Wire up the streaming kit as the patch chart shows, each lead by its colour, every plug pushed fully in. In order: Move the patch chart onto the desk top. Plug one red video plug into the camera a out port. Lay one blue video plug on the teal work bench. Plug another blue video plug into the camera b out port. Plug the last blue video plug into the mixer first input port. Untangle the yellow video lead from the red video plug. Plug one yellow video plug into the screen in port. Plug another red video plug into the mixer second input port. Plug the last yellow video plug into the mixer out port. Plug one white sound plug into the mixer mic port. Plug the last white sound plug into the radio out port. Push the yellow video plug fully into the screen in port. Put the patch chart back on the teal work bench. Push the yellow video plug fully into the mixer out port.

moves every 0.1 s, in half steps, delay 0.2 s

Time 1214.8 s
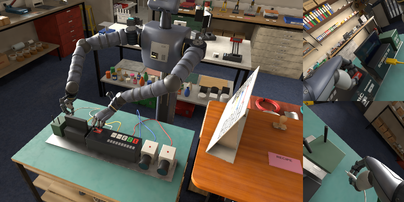C537 R380727509526596497407526527008t516538622i523562624m506561624r490543556l478542551e397637577 L433713467473594477570535562011t517464622i524438625m506438626r490460566l479461560e535642479

L506538503
hold
Lt498539502
R496502497
hold
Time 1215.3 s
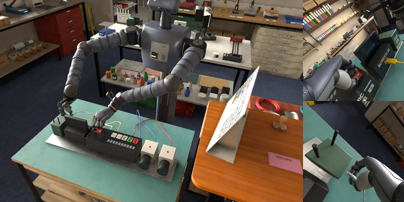C537 R378729506526596497407526527008t516538622i523562624m506561624r490543556l478542551e399640572 L433713467473594477570535562011t516464622i524438625m506438626r490460566l479461560e535642479

hold
Lt497540503
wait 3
R496502488495498503500 Lt497540502
R495502482490496503500t500510497i499495499m500495498 Lt497539502
R498502488494496501500i499494499
Rm500494498
